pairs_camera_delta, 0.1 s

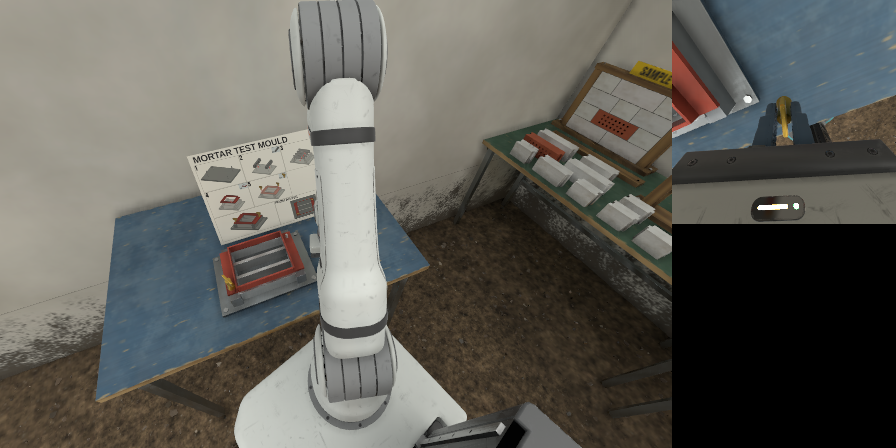R -12 117 811, 0 65 76, 100 -6 5, 15. Base. Head -40 50. Camera 772, 0 -65 -76

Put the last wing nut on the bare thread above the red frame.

position x=-16 y=-41 z=-29 rotation rx=+0.0 ry=-1.9 rz=-2.3 grip=-15 | base forward=+0 left=+0 turn_left=+0.0 | head pan=+0.2 tilt=+0.0
